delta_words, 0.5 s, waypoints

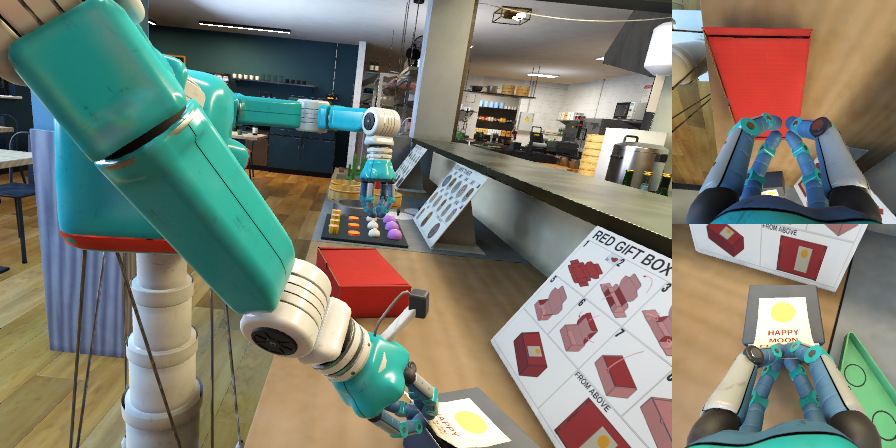R 126 313 395, 72 65 24, -20 53 -82, 0, tips 0 -6 123, 7 0 123, 0 7 123, -7 0 123. L 120 223 976, 5 99 -15, 52 10 85, 10, tips 0 11 123, 12 0 123, 0 -12 123, -11 0 123. Base. Camera 1180, 3 26 97, 100 -10 0

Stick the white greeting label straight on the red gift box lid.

R left 6 up 59 near 2 tipaway 0 open 1t500511494i487500492m500486491r515500491 L right 0 tipaway 0 close 1t500500500i500500500m500500500r500500500 B500500500
